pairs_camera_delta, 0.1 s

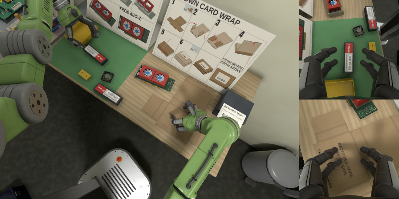R 139 71 714, -30 -8 95, 81 -55 21, 55, tips 18 -36 146, 18 36 147, -18 39 147, -18 -30 145. L -281 -270 738, 40 63 67, -65 71 -28, 62, tips 18 39 146, 18 -39 146, -18 -39 146, -18 39 146. Base. Camera 717, 2 -35 -94

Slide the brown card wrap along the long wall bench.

R: position x=-7 y=+13 z=+4 rotation rx=-0.6 ry=-0.4 rz=+0.0 grip=+1 thumb thumb_x=+0 thumb_y=+0 thumb_z=+0 index index_x=+0 index_y=+0 index_z=+0 middle middle_x=+0 middle_y=-6 middle_z=+0 ring ring_x=+0 ring_y=-11 ring_z=+3 | L: position x=+0 y=+0 z=+0 grip=+1 thumb thumb_x=+0 thumb_y=+0 thumb_z=+0 index index_x=+0 index_y=+0 index_z=+0 middle middle_x=+0 middle_y=+0 middle_z=+0 ring ring_x=+0 ring_y=+0 ring_z=+0 | base forward=+0 left=+0 turn_left=+0.0
